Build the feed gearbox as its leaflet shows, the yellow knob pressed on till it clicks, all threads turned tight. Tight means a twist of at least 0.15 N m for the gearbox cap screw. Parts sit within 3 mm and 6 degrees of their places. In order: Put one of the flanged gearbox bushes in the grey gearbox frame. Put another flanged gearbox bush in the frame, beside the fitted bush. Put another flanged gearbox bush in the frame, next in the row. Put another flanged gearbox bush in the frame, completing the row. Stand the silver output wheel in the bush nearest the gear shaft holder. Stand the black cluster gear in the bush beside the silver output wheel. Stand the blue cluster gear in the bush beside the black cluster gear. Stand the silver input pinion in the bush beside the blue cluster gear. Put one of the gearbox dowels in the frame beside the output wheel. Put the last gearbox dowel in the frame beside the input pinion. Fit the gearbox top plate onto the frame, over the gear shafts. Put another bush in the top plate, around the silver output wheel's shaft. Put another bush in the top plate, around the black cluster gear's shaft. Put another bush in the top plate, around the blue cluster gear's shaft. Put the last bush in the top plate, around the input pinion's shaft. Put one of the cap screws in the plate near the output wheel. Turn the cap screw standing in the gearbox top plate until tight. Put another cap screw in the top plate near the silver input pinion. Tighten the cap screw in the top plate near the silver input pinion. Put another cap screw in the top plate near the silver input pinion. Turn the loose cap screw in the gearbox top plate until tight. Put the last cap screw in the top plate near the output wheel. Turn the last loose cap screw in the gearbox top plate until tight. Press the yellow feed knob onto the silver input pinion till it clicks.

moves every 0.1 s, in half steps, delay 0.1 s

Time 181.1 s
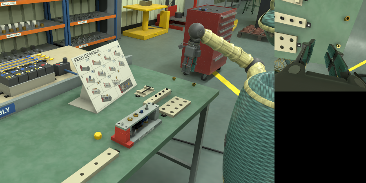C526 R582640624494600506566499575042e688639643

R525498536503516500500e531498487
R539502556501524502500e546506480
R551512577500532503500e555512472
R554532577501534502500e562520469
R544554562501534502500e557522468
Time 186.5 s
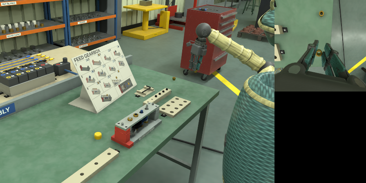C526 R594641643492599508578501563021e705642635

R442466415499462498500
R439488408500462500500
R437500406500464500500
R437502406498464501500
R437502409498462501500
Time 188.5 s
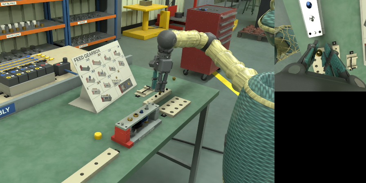C526 R530635544491599495452500588021e608604642

R437502406498464501500e392484452
R437502406498464501500e394488448
R438506411498466501500e400494446
R445510418500468503500e412498448
R461518441500476503500e438508463
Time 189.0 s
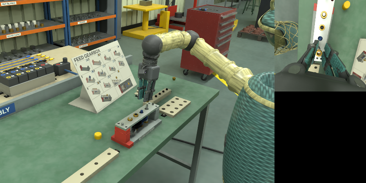C526 R513636519493599492426500567021e579599628

R477524467498486501500
R490524488498494501500
R497518497
R500510497
hold
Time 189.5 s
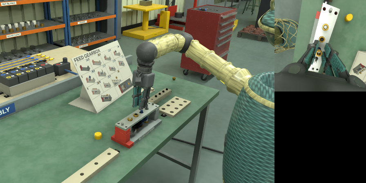C526 R509641512493599491420500560021e570601622

hold
R500500500
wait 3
R500502500
R502506499
R502508499
R500508500
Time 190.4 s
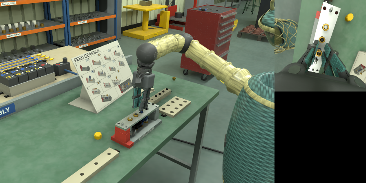C526 R509642512493599491420500560021e570601622

R500510500
R500510500
R499508498
R499508498
R502508499
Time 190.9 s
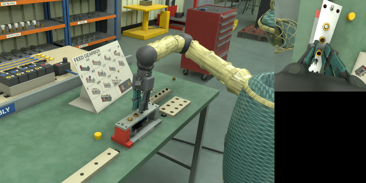C526 R509645512493599491420500560021e570602622

R500508500
R500508500
R499510498e497514503
R500508500e497510500
R500506500
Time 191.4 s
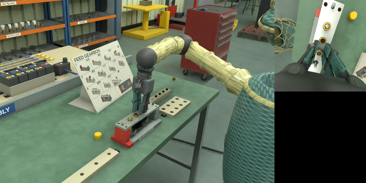C526 R509648512493599491420500560021e570604623

hold
R499502498
R499504498
hold
hold
R500502500500498500510
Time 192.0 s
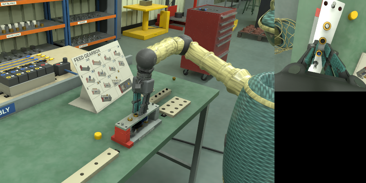C526 R509648512493599491420500560021e570604623

R500500500500498500508
R500500500500500500500
hold
hold
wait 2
R500482497
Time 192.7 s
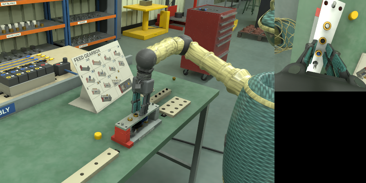C526 R509648513493599491419500559029e570604623

R500462497e500486497
R502436499e502472493
R500420500e504464492
R500412500e504458489
R499416498e503460487
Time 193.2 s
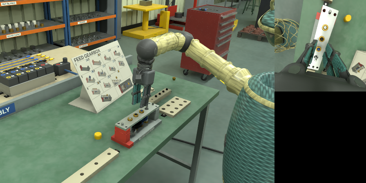C526 R509636513493599491419500559029e570598621

R500436500e501470489
R500458500
R500482500
R499494498
hold
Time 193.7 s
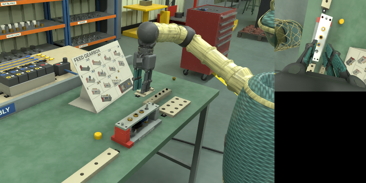C526 R509621513493599491419500559029e571591619

hold
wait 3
R502502499
hold
hold
hold
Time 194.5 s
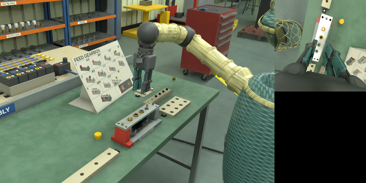C526 R509621512493599491419500559029e571591619

B500500496
B500500483
B500500466
R503498503 B500500451
R503498503 B500500440
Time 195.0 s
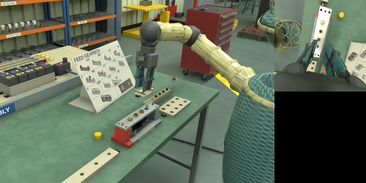C526 R513621522493599492424500565029e579591623

B500500435
B500500436
R500500500 B500500442
B500500453
R499500498 B500500468
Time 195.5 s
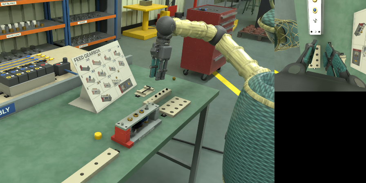C526 R531621551491599494441500580029e618591634

R497500497 B500500485
R496500495
hold
hold
hold
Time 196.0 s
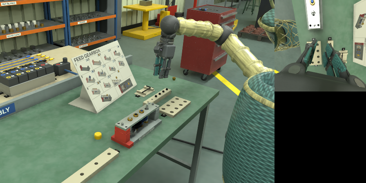C526 R534621555491599494444500583029e628591635

R500486500502500499500
R500470503502500496500
R500454516503500495500
R501452533505500493540e512464490
R502466556505500493540e534452490
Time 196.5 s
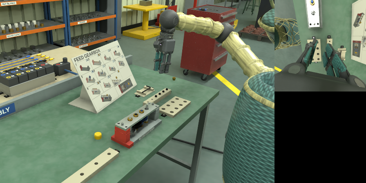C526 R534614558494600496444500583029e628587634

R502484568505500493540e539462494
R503500563505500493540e533474496
R501512548503500495540e525478495
R499512524503500497529e515484496
R501508507
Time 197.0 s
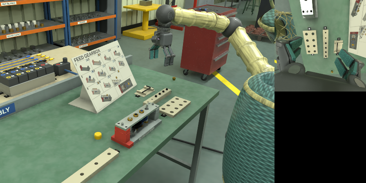C526 R534612573500600499444501583112e636579632

R500506503502500499500
hold
hold
hold
hold
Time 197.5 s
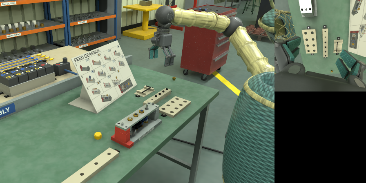C526 R534613574500600500444500583112e637578632

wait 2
R506496513
R514494532500498500460
R523494559500498500460
R531496578500496500460
R536498590500496500460e568506513
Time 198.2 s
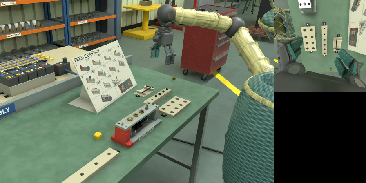C526 R537612581500600500443500582094e642579634

R540500594500496500472e569506510
R539502593e563518513
R537508594502496499500e556528513
R537510597e558514507
R538512596502496499500e561504501
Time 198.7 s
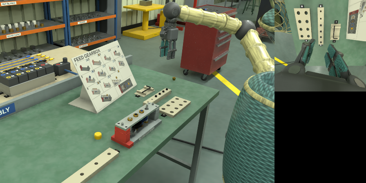C526 R548614609500600499440500580042e663584638

R539512590501496502500e557512502
R537520591501496502500e548528507
R536526593502496499500e540532508
R536532590502496499500e538532508
R534538584502496499500e536532506
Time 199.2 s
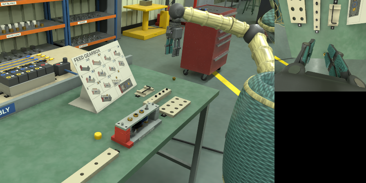C526 R557618633500600499437500578042e674589639

R532544582503496500500e534532506
R530554579501496502500e531534506
R529562572500496500500e526536507
R523574562502496499500
R518582550503496500500
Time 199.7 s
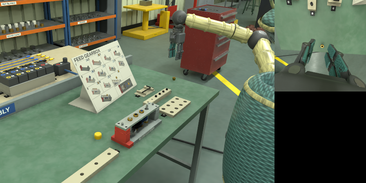C526 R566632656500600499434500575042e683599641

R515590537501496502500
R512590527500496500500e517536504
R506582516e509534505
R501564507501498502500
R500538500501498502500
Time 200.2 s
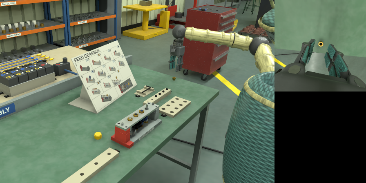C526 R569658666500600500431500573042e687609643

R500520497
hold
hold
hold
R497498497
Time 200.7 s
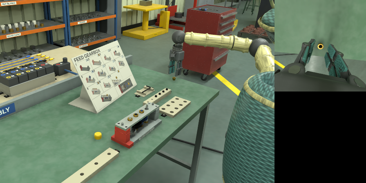C526 R569662666499600500431500572042e688609643

hold
hold
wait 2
R502498499
hold
hold
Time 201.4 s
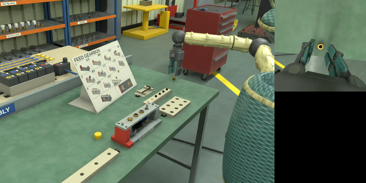C526 R569662666499600500431500572042e687609643

hold
R501510502
R501522504
R501530504
R501530502
R500520500
